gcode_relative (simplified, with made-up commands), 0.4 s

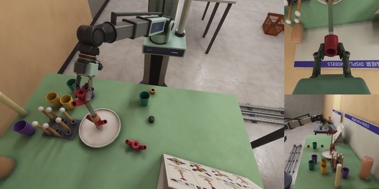R 833 -283 353, 69 -11 -71, 16 99 0, 39. Base. Camera 1118 -15 815, -57 -6 -82, -13 99 2

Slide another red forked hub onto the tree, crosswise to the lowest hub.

G91 G1 X0.1 Y-0.1 Z-30.3 A0.0 B0.0 C0.0 S29.2
